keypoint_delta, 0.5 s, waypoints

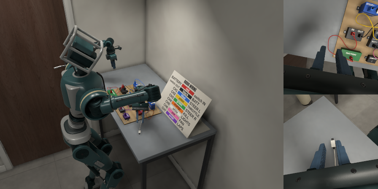R -16 1032 1178, -3 73 -69, -100 -1 3, 25. L -236 906 1714, 7 100 4, 44 0 -90, 25. Base. Camera 1109, 0 57 82, 100 1 0

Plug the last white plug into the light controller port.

R499511498503495496503496496 L500500500 B500500500
